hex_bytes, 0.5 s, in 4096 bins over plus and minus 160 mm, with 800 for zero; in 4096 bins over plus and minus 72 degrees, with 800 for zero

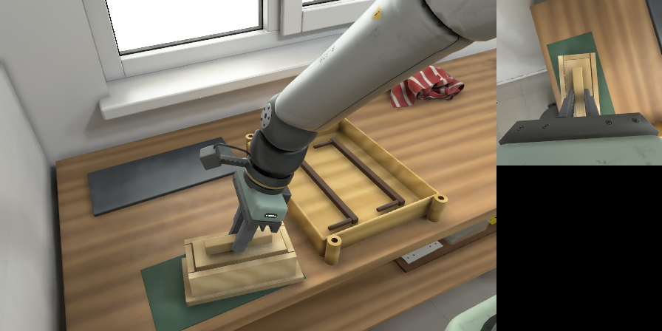R -31 470 400, -35 93 -8, -22 0 98, 17. Base. Camera 1384, -2 63 78, 100 3 0

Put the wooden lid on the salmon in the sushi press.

7FF7F980180C7FE803AB5800800800
